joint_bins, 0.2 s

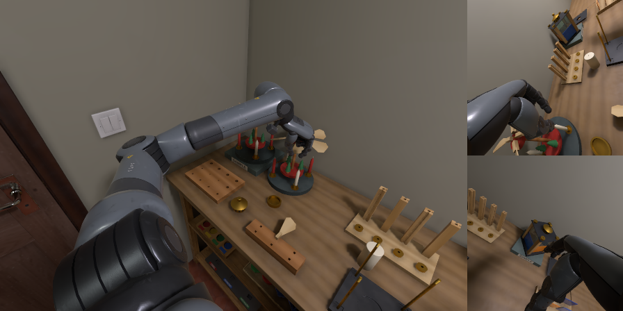R joints 63 93 -48 109 -98 67 -142, 549 -256 1149, 0 0 -100, 100 0 0, 96, tips 17 -13 122, 29 106 123, 6 107 125, -18 107 121. L joints 21 75 -8 102 83 -66 -22, 600 405 1077, 13 12 -98, -77 63 -2, 5, tips 17 -31 124, 25 -61 125, 6 -44 75, -13 -40 66. Torso joints 703. Base. Head 54 36. Camera 102 71 1474, 48 65 -59, 81 -59 0

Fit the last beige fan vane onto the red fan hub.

128 128 128 128 128 128 128 255 128 128 128 128 128 128 128 128 128 128 128 128 113 128 135 140 146 119 124 12 128 128 128 128 128 128 128 128 128 128 128 128 128 128 128 128 128 128
